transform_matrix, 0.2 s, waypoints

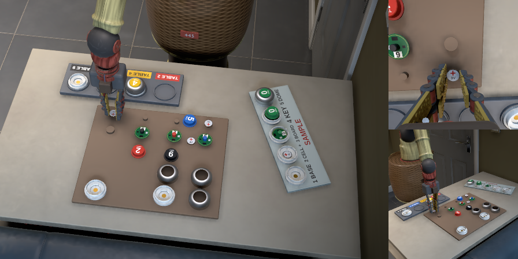R 575 -154 38, 0 0 -100, 6 -100 0, 22. Base. Camera 1612 243 1426, -59 -9 -80, -18 98 2
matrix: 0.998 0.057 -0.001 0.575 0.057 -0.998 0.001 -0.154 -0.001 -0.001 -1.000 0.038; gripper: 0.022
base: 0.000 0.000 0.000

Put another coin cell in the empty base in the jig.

matrix: 0.998 0.058 -0.001 0.575 0.058 -0.998 0.001 -0.155 -0.001 -0.001 -1.000 0.038; gripper: 0.017
